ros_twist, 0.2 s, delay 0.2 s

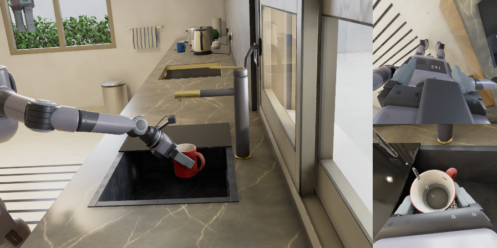R 489 -685 917, 67 -31 -67, -43 -90 -1, 82. L 280 -17 1362, 0 0 -100, 0 -100 0, 94. Camera -317 -1657 1449, 61 73 -31, 75 -66 -7

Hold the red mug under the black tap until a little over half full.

right_twist: {linear: {x: 0.000, y: 0.000, z: 0.000}, angular: {x: 0.00, y: 0.00, z: 0.00}}
right_gripper: {position: 0.071}
left_twist: {linear: {x: 0.000, y: 0.000, z: 0.000}, angular: {x: 0.00, y: 0.00, z: 0.00}}
left_gripper: {position: 0.094}
